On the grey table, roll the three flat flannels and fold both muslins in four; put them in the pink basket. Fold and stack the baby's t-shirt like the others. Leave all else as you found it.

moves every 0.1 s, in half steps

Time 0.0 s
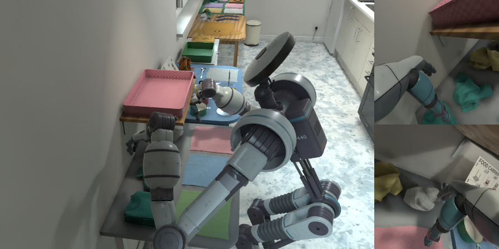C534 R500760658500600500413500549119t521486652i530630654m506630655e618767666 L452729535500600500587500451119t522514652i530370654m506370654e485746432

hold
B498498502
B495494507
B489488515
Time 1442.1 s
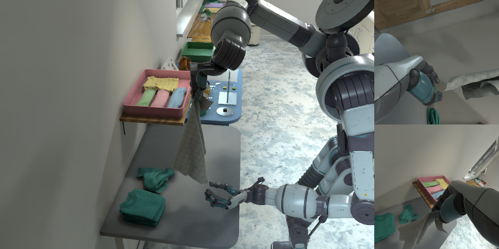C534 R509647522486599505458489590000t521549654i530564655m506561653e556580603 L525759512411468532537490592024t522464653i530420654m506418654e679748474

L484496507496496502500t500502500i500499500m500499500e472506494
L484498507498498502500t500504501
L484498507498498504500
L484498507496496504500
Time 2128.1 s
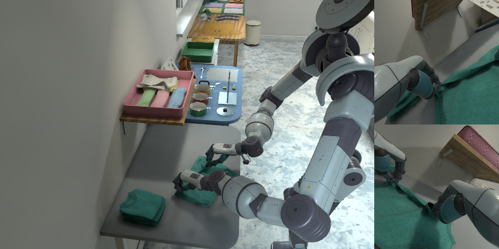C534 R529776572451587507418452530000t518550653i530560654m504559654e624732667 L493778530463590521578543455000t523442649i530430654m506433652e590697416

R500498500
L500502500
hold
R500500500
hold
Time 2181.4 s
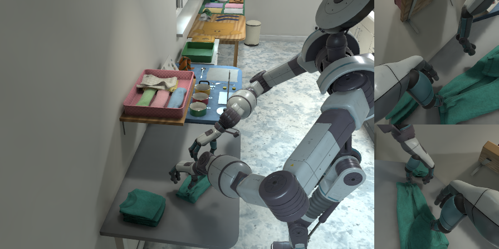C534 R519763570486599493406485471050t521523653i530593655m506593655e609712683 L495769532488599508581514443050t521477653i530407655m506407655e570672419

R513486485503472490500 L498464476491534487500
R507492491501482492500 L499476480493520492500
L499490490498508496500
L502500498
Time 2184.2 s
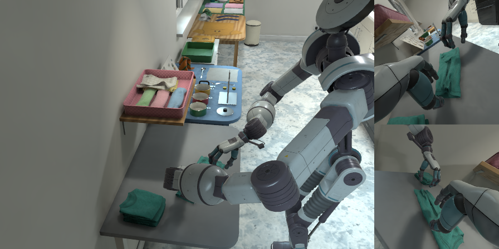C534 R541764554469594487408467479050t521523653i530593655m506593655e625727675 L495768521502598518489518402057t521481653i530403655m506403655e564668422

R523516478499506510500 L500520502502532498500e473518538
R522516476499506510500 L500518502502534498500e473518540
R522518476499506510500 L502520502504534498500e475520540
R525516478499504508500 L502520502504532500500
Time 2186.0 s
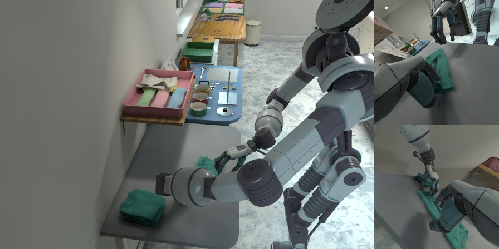C534 R547768548461591488410459484050t521523653i530593655m506593655e634735668 L497781523508598517460519410047t522475653i530408655m506407654e557678436

L502504506506500498500t500496500i500503500m500502500e498502504
L502504506506500498500t501487498i500508498m500504499e500506504
L504504506506500498500t502479496i500514497m500507498
L502502506506500498500t502478495i499515497m500509498
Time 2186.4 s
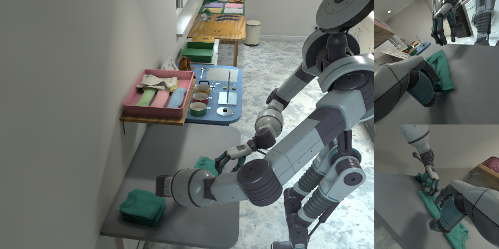C534 R547768548461591488410459484050t521523653i530593655m506593655e634735668 L498781524510597521461523411028t522463651i530417653m506412653e557679437

L502500504506500498500t502478494i499515497m501510498
L502500504506500498500t501484495i500512497m501509498
L502500504i500508498m500507499
L502500506500500500500t500495499i500506499
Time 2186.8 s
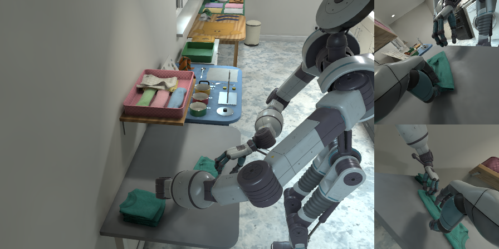C534 R547768548461591488410459484050t521523653i530593655m506593655e634735668 L498781526511596524461526412001t524447647i530427651m506424651e557680437

L502496506492500503500t499499500i500505499m500502501
L502494506486500505500t499502502i500502500m500500502
L500494504t499505503i500501501
L500500502496500502500t499506502i500499501
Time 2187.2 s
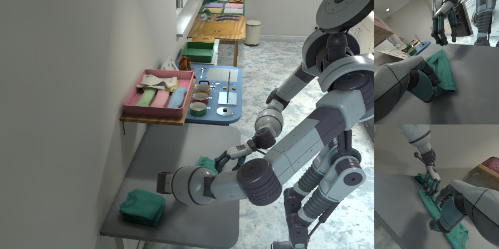C534 R547768548461591488410459484050t521523653i530593655m506593655e634735668 L499780526509598518460520410003t523450650i530428652m506425653e556677437

R500502500 L500502500t499505502i500499501m500500501
Lt499504502i500498501
Lt499504502i500498501
hold
hold
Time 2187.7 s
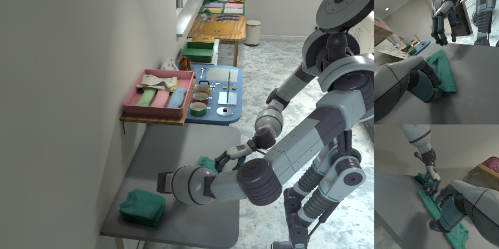C534 R547768548461591488410459484050t521523653i530593655m506593655e634735668 L499780526508598518460519410011t521457653i530426654m506425654e556677437

hold
L502500504498500500500
L504498506496500502500t500501501
L503498508t500499500
L502498506t501493498i500503499m500502499
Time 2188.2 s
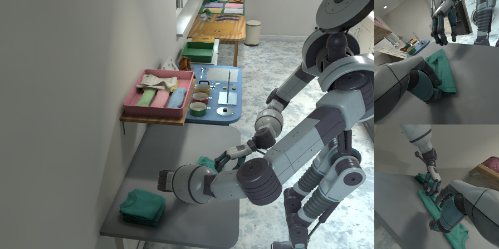C534 R547768548461591488410459484050t521523653i530593655m506593655e634735668 L499780527507598516460517410011t521457653i530426654m506425654e556677436

L505498508t502483494i500509497m500505498
L503498508t503475490i500515494m500508497
Lt503477490i500514494m500507497
hold
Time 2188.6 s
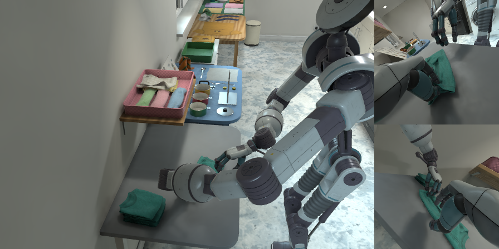C534 R547768548461591488410459484050t521523653i530593655m506593655e634735668 L499780529507598516460518410000t522448650i530429653m506432651e556677437

Li499515495
Lt502479491m500502500
Li499516494
Lt503478491i499517494m500503500
Li499518493
Lt503478490m500503499
Lt503477490i499520493m500503499
hold
Li500520492
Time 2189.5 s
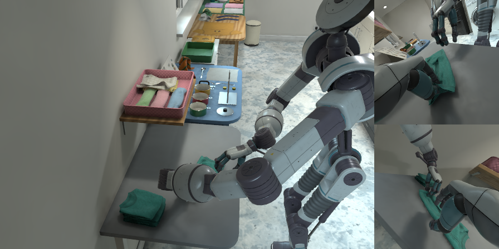C534 R547768548461591488410459484050t521523653i530593655m506593655e634735668 L499780528507598516460518410000t522446651i530429654m506436651e556677437

Lt503475489i500520492m501503499
hold
L502492502502500498500
L502484504i499521492
L502474506500500500500m500504499e495482492
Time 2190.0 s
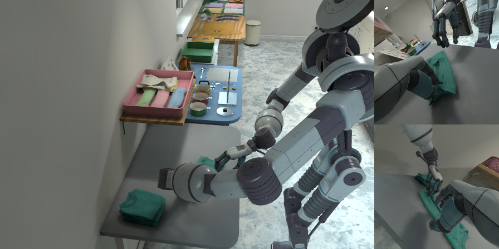C534 R547768548461591488410459484050t521523653i530593655m506593655e634735668 L500778529508598517460519410000t521446651i529429655m507437651e556677436

L503470510496500502500i500521491e493474492
L507466514494500502500t504474488i500521491e493470492
L507462516492500503500
L509464517492500503500
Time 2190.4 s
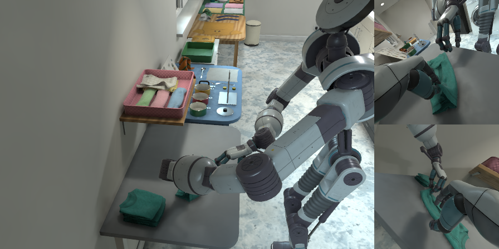C534 R547768548461591488410459484050t521523653i530593655m506593655e634735668 L501771531506599512460514409000t522446651i529429655m506439651e555671435

L509466521492500505500m500502499
L507478516
hold
L500500500500500498500
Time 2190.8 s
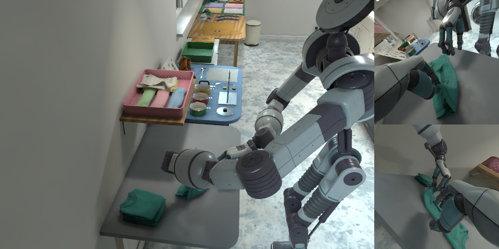C534 R547768548461591487410459484050t521523653i530593655m506593655e634735668 L502767534504599509460510409000t521446651i529429655m506439651e554667434

hold
hold
hold
L497516490504500498500
L493530480506500498500
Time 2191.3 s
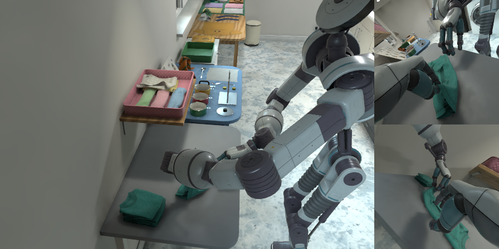C534 R547768548461591488410459484050t521523653i530593655m506593655e634735668 L502768534505599510460511409000t521446651i529429655m506439651e554668434

L490540477506500498500i500522491
L489534483506500500500e503520508
L495534486e501516508
L497530490500500500500e499514508
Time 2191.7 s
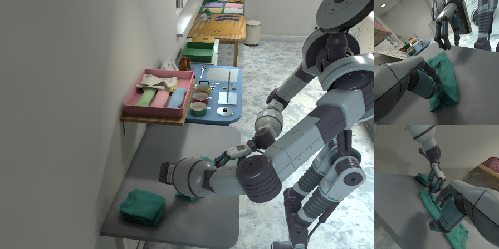C534 R547768548461591488410459484050t521523653i530593655m506593655e634735668 L500775530506599514460516410000t522444651i534431655m506438651e555673435

L500528494496500500500e497510508
L498520496492500503500t503477489i495520491
L496510496488500505500t502486494i496514494m500499500
L498504494490500507500t502499500i497507498m500496502
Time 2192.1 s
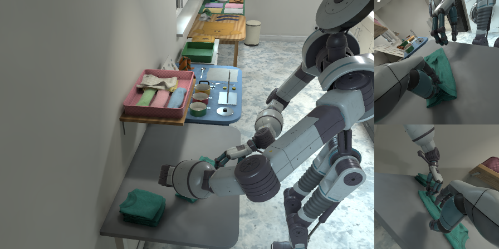C534 R547768548461591488410459484050t521523653i530593655m506593655e634735668 L499779528505599509460511409000t520443650i531430655m506437652e554673437

L498502494496500502500t502512503i499498500m500490503
L497502492504500498500t502511503i498500500m500494503
L497502492506500498500t502514502i499497499m500493501
L497504492t500505501i500499500m500499500
